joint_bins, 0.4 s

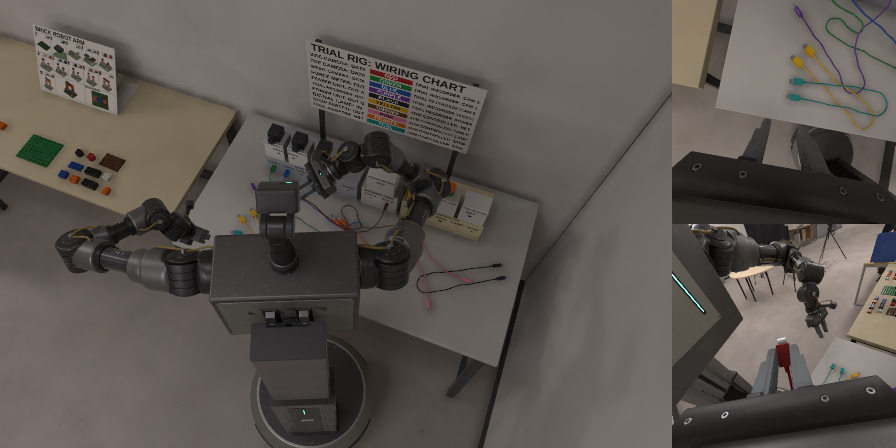R joints 63 28 -39 128 -69 21 82, 350 -6 516, -33 85 -42, 93 37 0, 17. L joints 47 69 -71 131 -60 -36 111, 392 341 209, 34 -16 -93, -42 -91 0, 36. Torso joints 926. Base. Camera -488 -118 1874, 48 -1 -88, -3 -100 -1

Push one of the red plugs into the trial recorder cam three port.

128 128 128 128 128 128 128 0 129 128 128 129 127 128 129 84 128 128 128 173
